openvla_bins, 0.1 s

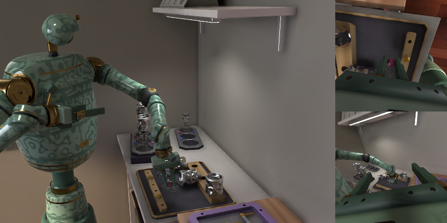R -246 -7 1136, 75 -14 65, 66 9 -75, 110. L 10 293 1433, 17 97 18, -97 20 -11, 21. Base. Camera 784, -3 -95 -30

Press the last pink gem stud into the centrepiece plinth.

128 128 128 128 128 128 255 130 111 127 128 125 127 0 128 128 128
